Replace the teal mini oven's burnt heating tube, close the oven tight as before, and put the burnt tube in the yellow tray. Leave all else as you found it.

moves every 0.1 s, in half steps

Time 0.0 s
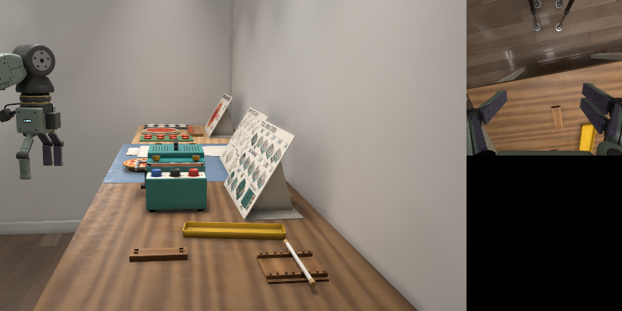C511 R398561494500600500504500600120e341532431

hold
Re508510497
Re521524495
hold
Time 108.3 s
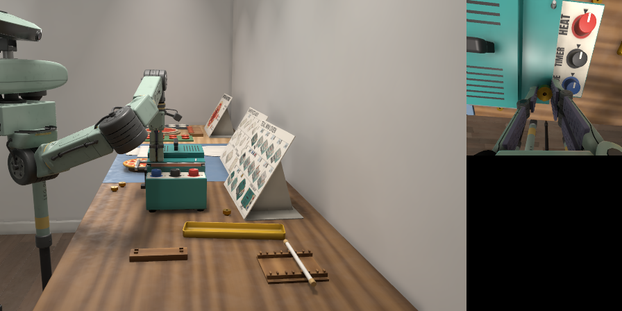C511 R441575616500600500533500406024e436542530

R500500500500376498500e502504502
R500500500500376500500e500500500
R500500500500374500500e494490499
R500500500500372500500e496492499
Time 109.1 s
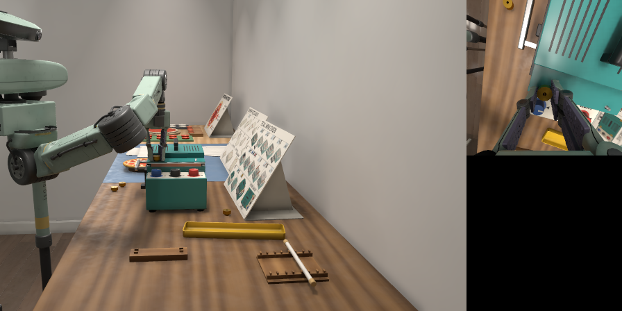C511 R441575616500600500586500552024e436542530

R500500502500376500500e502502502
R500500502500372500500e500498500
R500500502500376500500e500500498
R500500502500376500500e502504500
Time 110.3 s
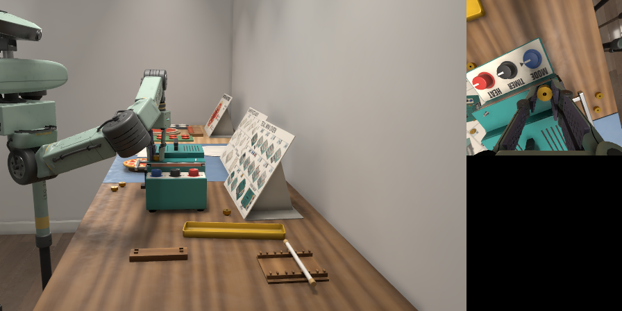C511 R441575616500600500404500527024e438545531

hold
R500500500500550500510
R500498500500600500500e469448485
R500498500500624500500
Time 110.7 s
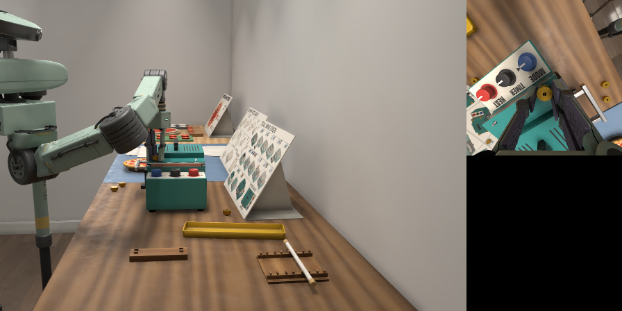C511 R441575616500600500417500556029e435540530

R500498500500628500500
R500500500502626500500e476466492
R500500500502628500500e491490495
R500500500502628500500e504508499
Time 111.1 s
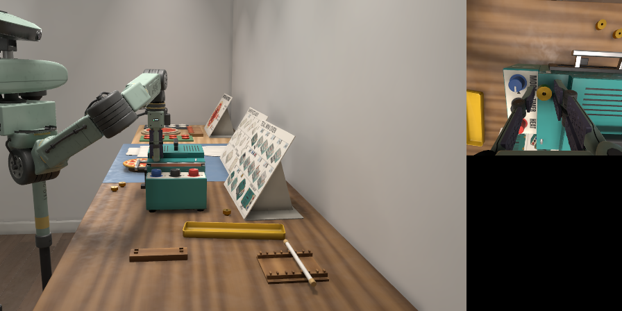C511 R441575616500600500493500600034e430532528

R500500500500626500500e500500500
R498500500500626500500e500498500
R498500500500628500500e500498500
R500500500500626500500e502502500
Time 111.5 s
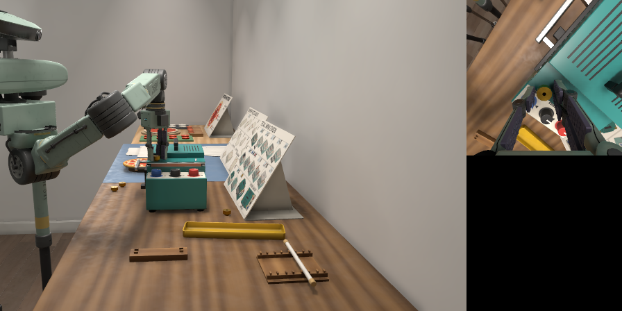C511 R441575616500600500573500568034e430532528

R500500500500628500500e502504500
R500500500500628500500e504508499
R500500500502628500500e500502498
R500500500502628500500e498498498
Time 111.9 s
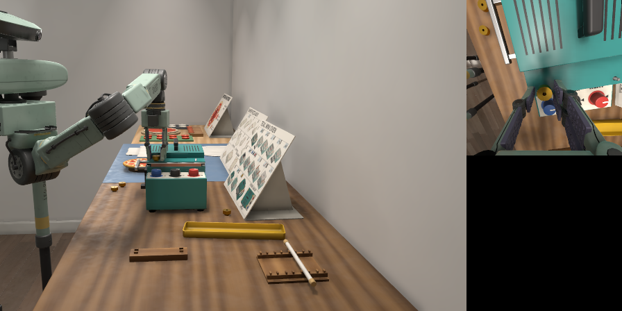C511 R441575616500600500599500485034e430533528

R500500500500626500500e502502502
R500500502500628500500e502502502
R500500502500626500500e500500502
R500500500500626500500e498496498
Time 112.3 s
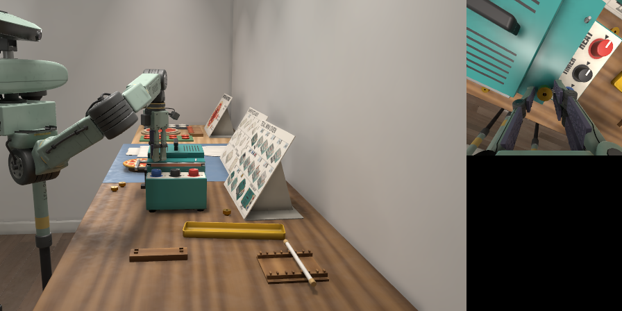C511 R441575616500600500551500414034e430533528

R500500500500628500500e500500500
R500500500500628500500e504506499
R500500500500626500494e500500498
R502500500502626500500e496494499
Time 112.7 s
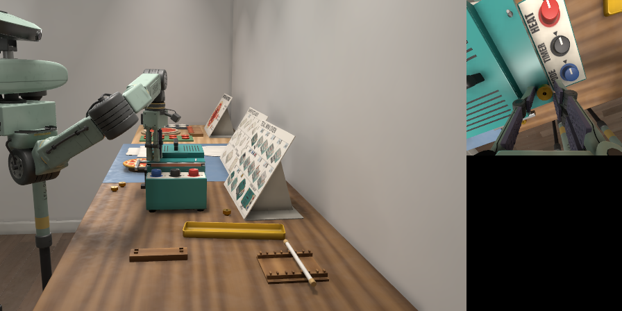C511 R441575616500600500463500407034e430533528

R502500500500610500487e502504500
R500500500500526500500e523534506
R500500502500436500500
R500500502500384500500e530548511
